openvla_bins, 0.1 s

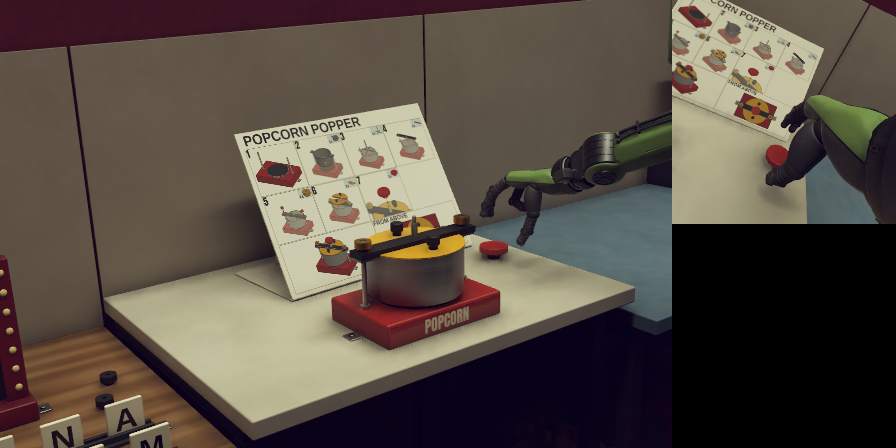R 303 0 1559, -35 84 42, -53 -55 65, 76, tips 15 1 124, 24 92 126, 6 92 125, -10 40 66. Base. Camera 528, -5 -96 -28

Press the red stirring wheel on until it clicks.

128 128 128 128 128 128 201 128 128 128 128 128 128 128 128 128 128 128 128 128 128 128
